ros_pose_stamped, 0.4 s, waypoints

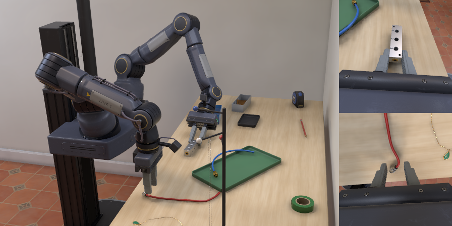R 402 -510 48, 0 0 -100, -1 -100 0, 35. L 447 -138 23, -10 -84 -53, -99 11 0, 25. Camera 818 -1571 734, -29 88 -37, 96 29 -4
right_pose: {position: {x: 0.4025, y: -0.5102, z: 0.0476}, orientation: {x: 1.000, y: -0.006, z: -0.002, w: 0.000}}
right_gripper: {position: 0.0355}
left_pose: {position: {x: 0.4467, y: -0.1382, z: 0.0234}, orientation: {x: 0.582, y: -0.652, z: 0.323, w: 0.362}}
left_gripper: {position: 0.0246}

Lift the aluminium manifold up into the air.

right_pose: {position: {x: 0.4025, y: -0.5156, z: 0.0281}, orientation: {x: 0.995, y: -0.099, z: 0.000, w: 0.001}}
right_gripper: {position: 0.0275}
left_pose: {position: {x: 0.4498, y: -0.1381, z: 0.0760}, orientation: {x: 0.583, y: -0.653, z: 0.322, w: 0.361}}
left_gripper: {position: 0.0000}
